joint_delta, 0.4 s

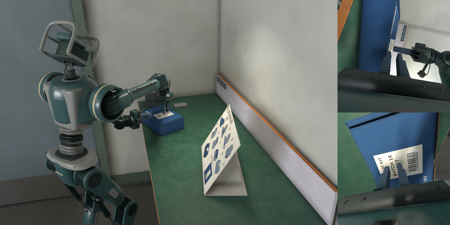R joints 95 13 -117 56 108 -72 -28, 592 -117 105, 0 -2 -100, -92 39 -1, 19. L joints 57 8 -106 102 -27 -93 9, 463 -67 109, 98 -14 -16, 15 -7 99, 14. Torso joints 409. Base. Camera -839 -1276 944, 71 56 -42, 60 -80 -6

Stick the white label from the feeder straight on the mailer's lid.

R527525477621491537584511 L499498500497499500501500 T501 B500500500
